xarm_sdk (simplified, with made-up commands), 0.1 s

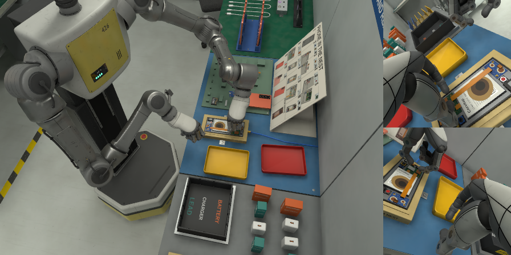R 441 42 874, 11 2 -99, 98 15 11, 9, tips 17 33 122, 18 69 123, 7 47 80, -11 43 71. L 548 184 853, 0 0 -100, -25 97 0, 6, tips 17 -34 122, 19 -66 124, 7 -47 80, -11 -43 71. Base. Camera 821 -463 1860, -34 45 -82, 84 53 -6
right.set_servo_cartesian([441.3, 41.8, 874.5, 173.8, 0.0, 98.7])
right.set_gripper_position(73)
right.move_thumb(16.8, 33.0, 122.1)
right.move_index(18.2, 68.9, 123.2)
right.move_middle(6.9, 47.3, 80.0)
right.move_ring(-10.8, 43.3, 71.2)
left.set_servo_cartesian([547.5, 184.4, 852.6, 179.9, -0.2, -165.7])
left.set_gripper_position(50)
left.move_thumb(17.0, -34.1, 122.0)
left.move_index(18.7, -65.9, 123.5)
left.move_middle(6.8, -46.8, 80.1)
left.move_ring(-10.8, -43.4, 71.0)
base.move(0.0, 0.0, 0.0)

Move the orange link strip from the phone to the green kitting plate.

right.set_servo_cartesian([441.3, 42.0, 874.4, 173.8, 0.0, 98.8])
right.set_gripper_position(74)
right.move_thumb(16.5, 32.9, 122.1)
right.move_index(18.1, 69.0, 123.2)
right.move_middle(6.8, 47.7, 79.9)
right.move_ring(-10.8, 43.5, 71.0)
left.set_servo_cartesian([552.8, 176.7, 842.8, 179.9, 0.2, -166.0])
left.set_gripper_position(30)
left.move_thumb(16.9, -36.8, 121.5)
left.move_index(18.2, -64.2, 123.5)
left.move_middle(6.8, -47.7, 80.1)
left.move_ring(-10.8, -43.3, 70.5)
base.move(0.3, 0.0, 0.0)
